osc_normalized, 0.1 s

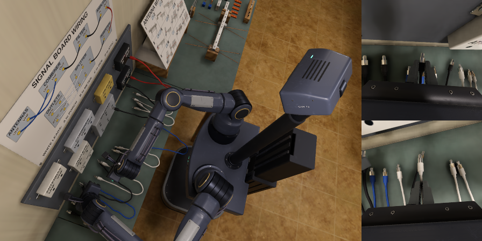R 501 228 861, 43 -6 -90, -14 -99 0, 5. L 578 345 864, 52 -35 -78, -18 -93 31, 12. Base. Camera 286 410 1985, 0 -43 -91, -94 -31 15

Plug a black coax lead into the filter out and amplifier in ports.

[-0.009, -0.057, -0.002, 0.000, 0.001, -0.075, 1.00, 0.000, 0.000, 0.000, 0.000, 0.000, 0.000, 1.00, 0.000, 0.000, 0.000]
